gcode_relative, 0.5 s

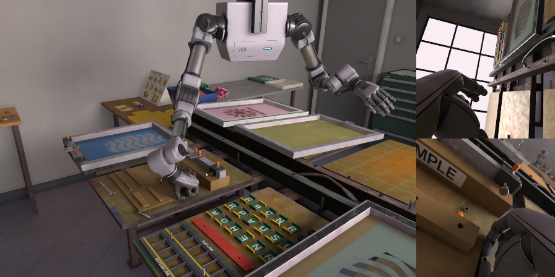R 437 -395 -3, 0 0 -100, -25 97 0, 0, tips 15 34 108, 22 55 109, 5 44 74, -11 40 66, -27 38 59. L 427 413 282, 42 53 -74, -90 36 -26, 96, tips 15 12 123, 26 -105 124, 5 -106 125, -16 -106 122, -40 -102 103. Base. Camera 1499 -575 668, -90 22 -36, 24 97 0

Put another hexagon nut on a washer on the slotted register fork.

T1 G91 G1 X0.9 Y0.5 Z14.4
T1 M100 (thumb) 0.9 2.3 -1.2
T1 M100 (index) 0.0 -2.8 -0.1
T1 M100 (middle) 0.0 0.1 -3.7
T1 M100 (ring) 0.1 0.1 -4.1
T1 M100 (little) -0.3 0.0 -3.5
